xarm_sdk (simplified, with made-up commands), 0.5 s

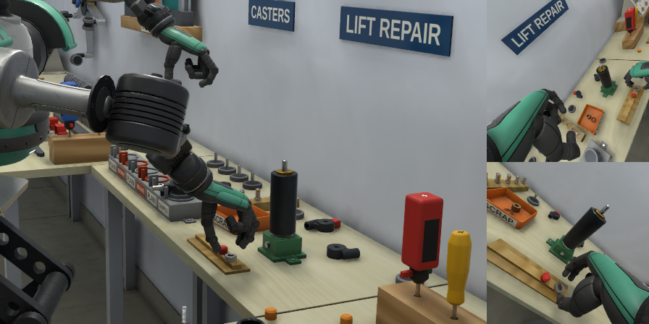R 448 89 50, 9 3 -100, 91 41 9, 33, tips 15 22 124, 24 71 126, 7 70 125, -10 40 66, -21 39 59. L 361 366 293, 4 -10 -99, -99 11 -5, 22, tips 17 -21 107, 17 -72 107, 6 -43 74, -10 -40 66, -21 -39 59. Camera 444 -1297 535, 2 97 -23, 100 -1 2
right.set_servo_cartesian([447.7, 89.2, 50.2, 174.6, 0.5, 114.4])
right.set_gripper_position(297)
right.move_thumb(15.0, 22.0, 124.1)
right.move_index(23.6, 70.6, 125.6)
right.move_middle(6.6, 70.3, 125.1)
right.move_ring(-9.8, 40.1, 66.5)
right.move_little(-21.4, 39.4, 59.4)
left.set_servo_cartesian([361.1, 366.2, 293.0, -177.2, -5.5, -96.5])
left.set_gripper_position(191)
left.move_thumb(16.8, -21.3, 106.6)
left.move_index(16.7, -72.3, 107.4)
left.move_middle(6.5, -43.4, 74.2)
left.move_ring(-10.0, -39.8, 66.0)
left.move_little(-21.1, -39.3, 59.3)

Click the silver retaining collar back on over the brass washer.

right.set_servo_cartesian([447.3, 89.8, 37.0, 174.6, 0.5, 114.4])
right.set_gripper_position(274)
right.move_thumb(14.2, 24.3, 124.2)
right.move_index(23.6, 69.7, 125.6)
right.move_middle(6.6, 69.3, 125.1)
right.move_ring(-9.8, 40.0, 65.3)
right.move_little(-21.4, 38.4, 59.4)
left.set_gripper_position(193)
left.move_thumb(16.9, -20.5, 106.5)
left.move_index(16.5, -72.5, 107.2)
left.move_middle(6.5, -43.1, 73.5)
left.move_ring(-10.1, -39.8, 66.0)
left.move_little(-21.5, -39.3, 58.4)
